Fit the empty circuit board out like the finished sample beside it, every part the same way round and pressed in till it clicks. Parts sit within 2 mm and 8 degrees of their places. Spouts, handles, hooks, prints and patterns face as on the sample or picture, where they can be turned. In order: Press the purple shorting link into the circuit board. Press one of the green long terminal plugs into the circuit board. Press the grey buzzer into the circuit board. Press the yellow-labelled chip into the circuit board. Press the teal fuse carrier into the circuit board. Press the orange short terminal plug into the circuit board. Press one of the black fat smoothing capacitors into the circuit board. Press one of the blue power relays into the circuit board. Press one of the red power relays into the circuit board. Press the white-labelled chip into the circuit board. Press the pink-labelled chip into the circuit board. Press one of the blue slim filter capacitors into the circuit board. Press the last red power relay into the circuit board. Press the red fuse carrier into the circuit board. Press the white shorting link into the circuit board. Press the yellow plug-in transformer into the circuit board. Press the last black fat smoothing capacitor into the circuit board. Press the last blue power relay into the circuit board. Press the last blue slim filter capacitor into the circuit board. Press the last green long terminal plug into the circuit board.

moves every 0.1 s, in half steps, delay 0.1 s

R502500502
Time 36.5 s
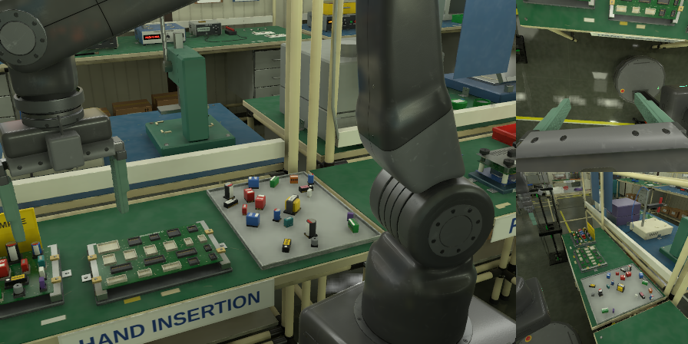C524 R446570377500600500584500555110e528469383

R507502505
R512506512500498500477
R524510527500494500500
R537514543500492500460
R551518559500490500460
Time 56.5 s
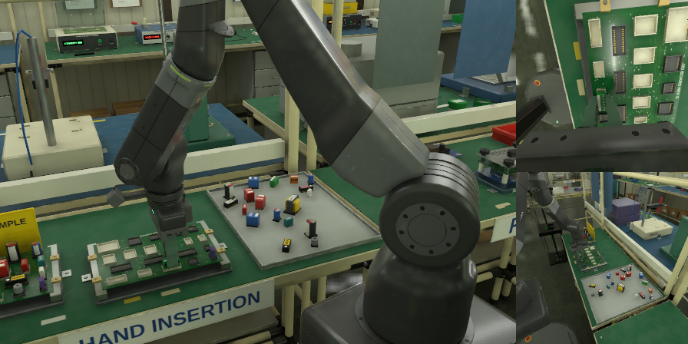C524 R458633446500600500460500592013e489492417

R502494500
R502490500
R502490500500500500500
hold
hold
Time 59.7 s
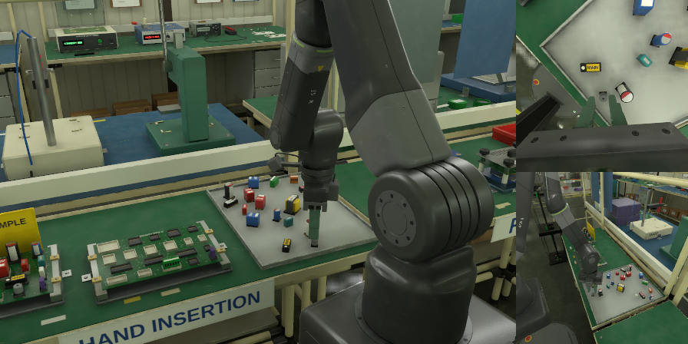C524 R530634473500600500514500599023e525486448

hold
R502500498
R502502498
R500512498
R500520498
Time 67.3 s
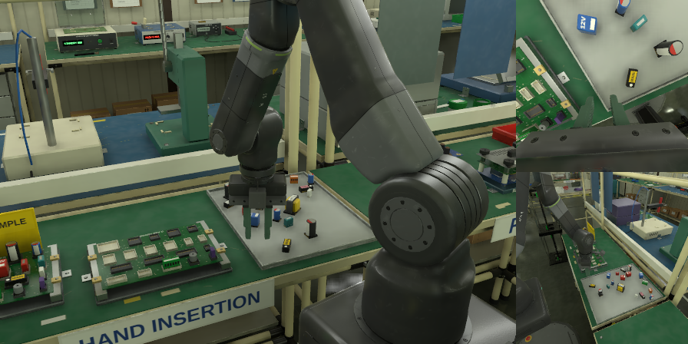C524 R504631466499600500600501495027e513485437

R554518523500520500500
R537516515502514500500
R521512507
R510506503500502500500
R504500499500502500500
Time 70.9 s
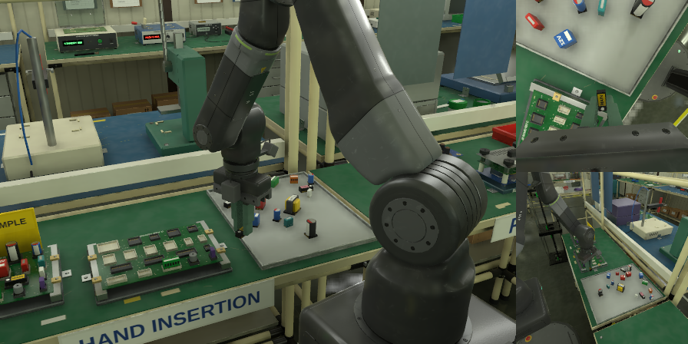C524 R488626464500600500577500436014e507484428

R418500478500538500500
R420508477500538502500
R428514480500538502500
R443518484500538502500
R458518488500532502500
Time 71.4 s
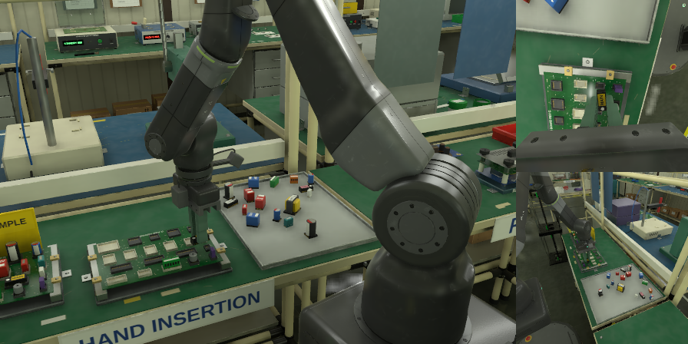C524 R467629458500600500550500413014e496489424

R475514492498524502500
R487508496500514500500
R498504498500506500500
hold
hold
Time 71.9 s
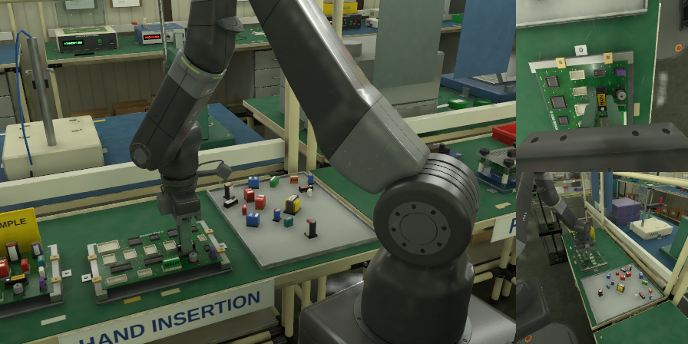C524 R463631457500600500539500408014e493492424

hold
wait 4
R502504500
R502508500
R502512500
R502514500
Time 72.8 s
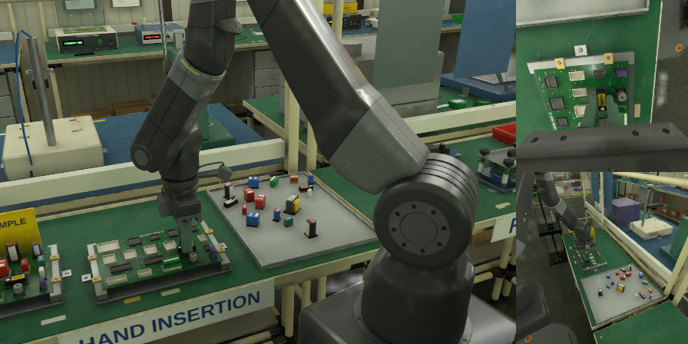C524 R463633458500600500539500408014e492493424

R502518500500498500500
R502524500
R504532499500500500500
R504534499
R504536499
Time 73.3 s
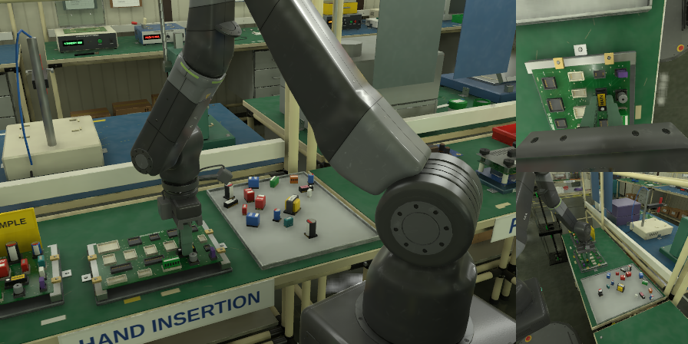C524 R463634457499600500540501408014e491494425

hold
hold
R504512499
R504494499
R504490499
hold
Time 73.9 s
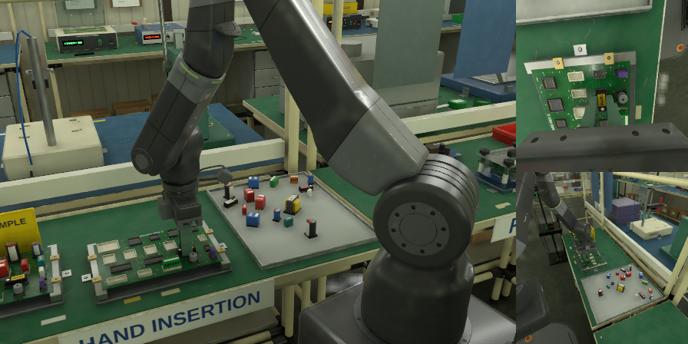C524 R463634457500600500540500408014e492493425

hold
R504490499500500500510
hold
hold
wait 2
R502496500
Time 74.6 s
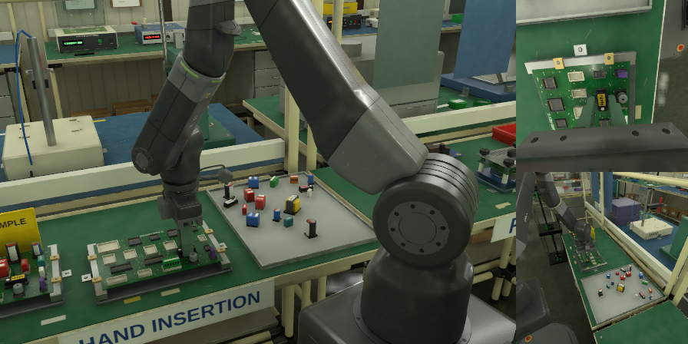C524 R464633457499600500540500408024e493492424

R505492503
R513476508
R531466518500496500500
R549468529500494500500
R565476543500492500500
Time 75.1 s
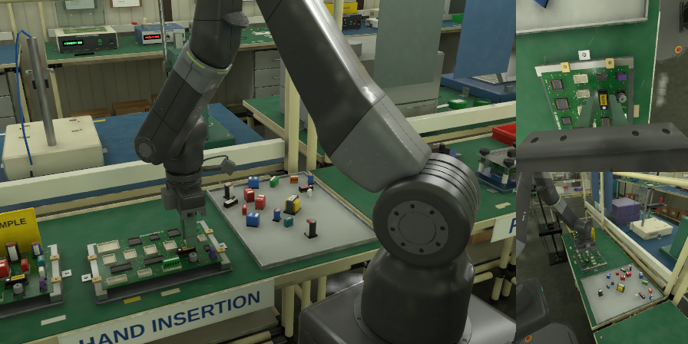C524 R468628460500600500542500409024e499488425

R578484553500490500500
R587492558500490500500
R590500560500490498500
R590506560502490498500
R589512558502490500500
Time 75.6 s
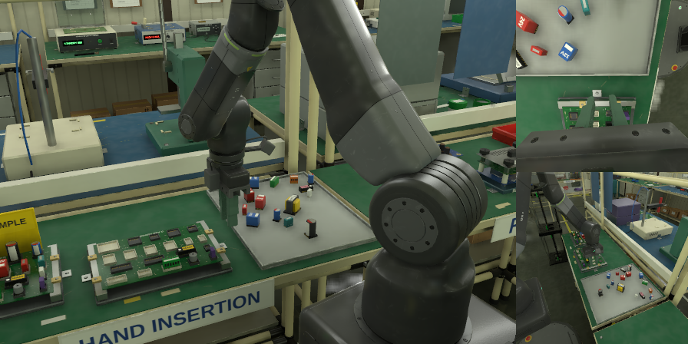C524 R489626475500600499549500413024e510486436

R587516558500490500500
R585518556500490500500
R576518552500492500500
R565518541502494500500
R547518530502494498500
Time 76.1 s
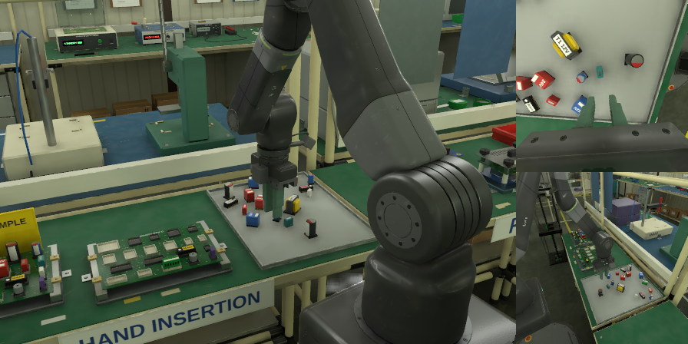C524 R511630490499600499557500418024e520489449

R529514518
R516510510
hold
hold
hold
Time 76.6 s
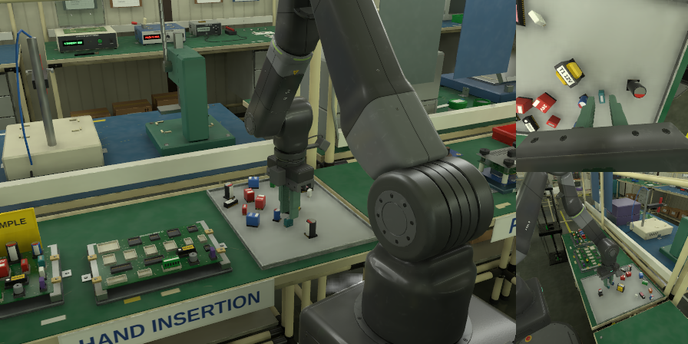C524 R517633493500600500558500419024e521491453

hold
hold
R498498498
hold
R500500498
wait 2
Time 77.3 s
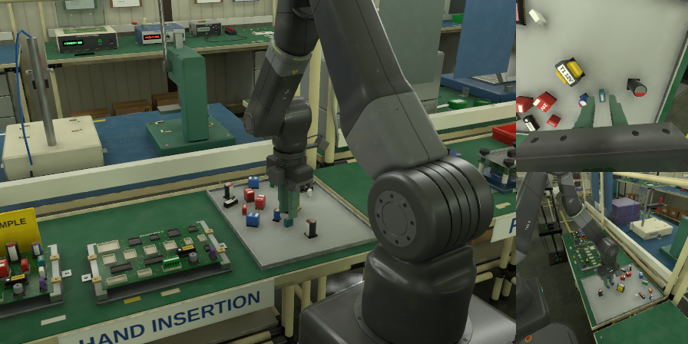C524 R517633493500600500558500419024e521491453

R502510498
R502522498500498500500
R502524500
R500516500
hold
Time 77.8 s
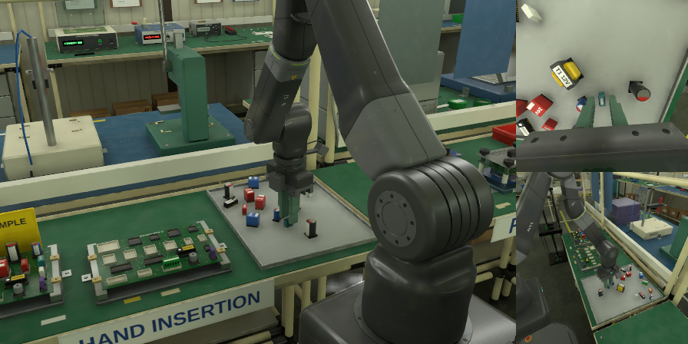C524 R517638493500600500559500419024e520495456

hold
R502498498500500502476
hold
hold
hold
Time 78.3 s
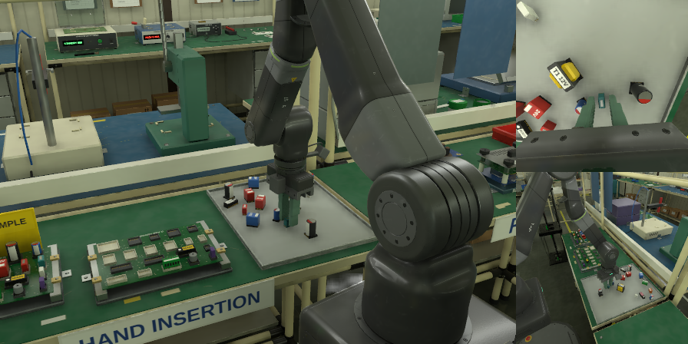C524 R517638493500600500559500419024e520495456

hold
hold
R500498498
R500492498500498500500
R497484496500494500500
R489478492500484500500
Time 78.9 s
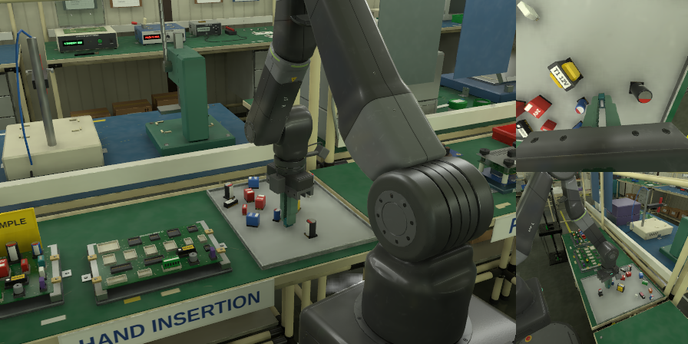C524 R517637493500600500560500420010e520493455

R478476487500472500500
R467478483500464500500
R456478478500462500500
R452478473500462500500
R447480471500462500500
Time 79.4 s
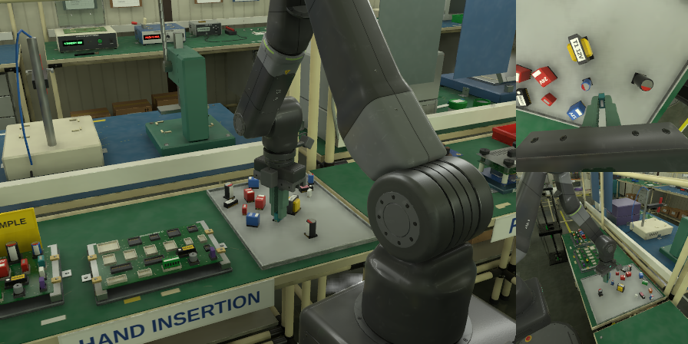C524 R508631489500600500580500440010e517490447

R447482471500462500500
R448486473500462500500
R448488473500462502500
R447490471500462502500
R449492471500462500500
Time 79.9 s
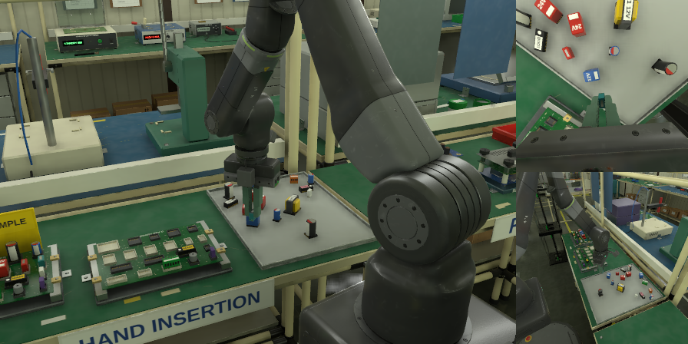C524 R494627482500600500596500472010e510488439

R450494473500462500500
R448498473500462500500
R448500473500462500500
R450504473498462500500
R454506474498462502500
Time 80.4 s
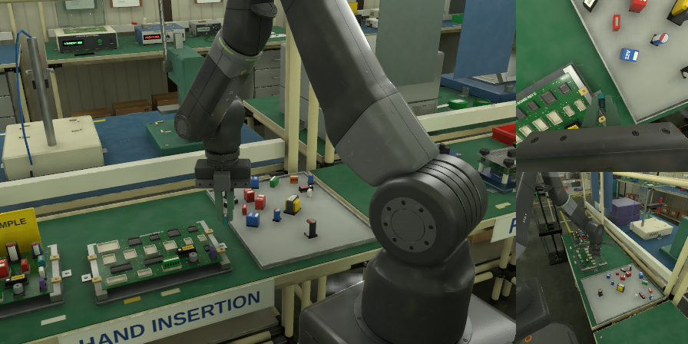C524 R479627475500600500600500507010e503489434

R460508477500462502500
R469510482500464500500
R478510487500472500500
R487510492500482500500
R497504496500490502500
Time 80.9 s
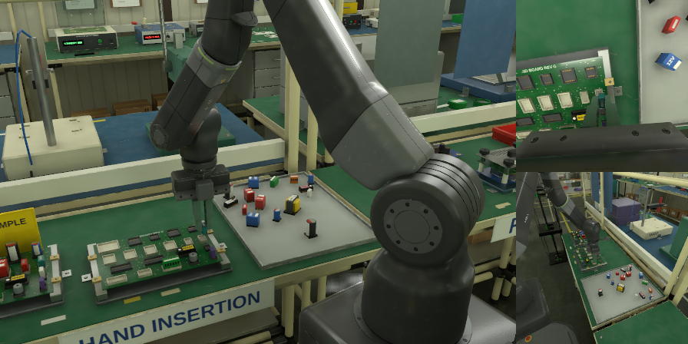C524 R470630471500600500593500537010e498492432

R502500500
hold
hold
hold
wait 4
R502504500
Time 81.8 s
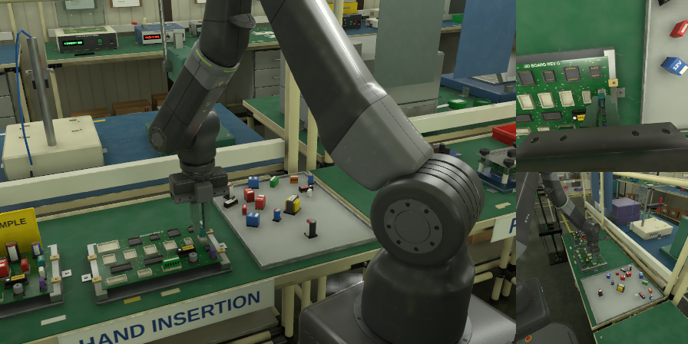C524 R470630471500600500592500540010e498492432

R502510500
R502514500
R502514500
R504514499
R502518500
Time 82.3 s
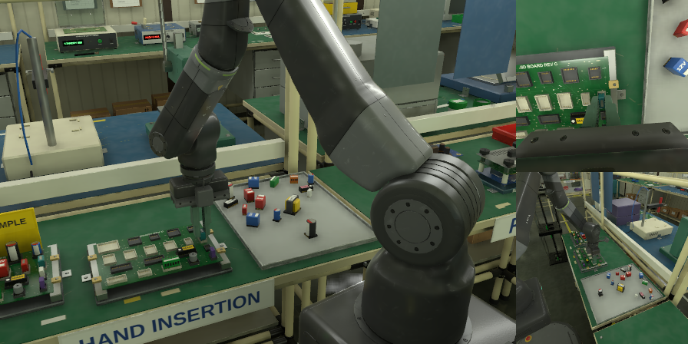C524 R470632471499600500592501540010e496493433

R502522500
R502524500
R502524500
hold
hold
R502508500
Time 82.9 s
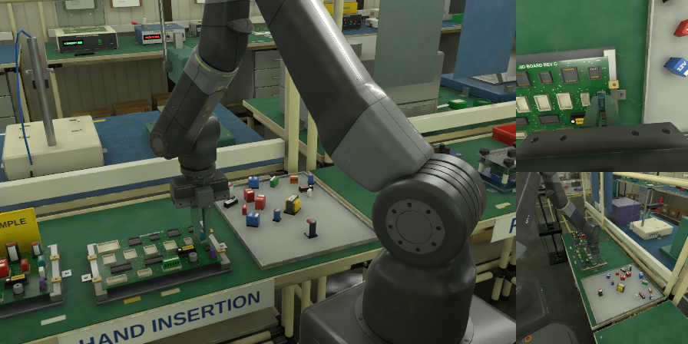C524 R470633471499600500592501540010e496494433

R502496500
R502492500
hold
hold
R502492500502500500510
hold
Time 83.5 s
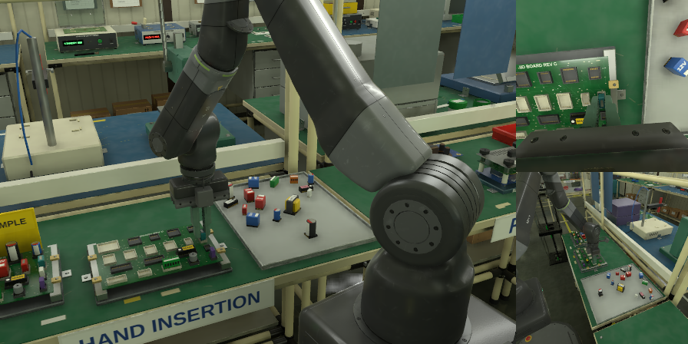C524 R470633471500600500592500540010e496493433

hold
hold
hold
hold
R502494502
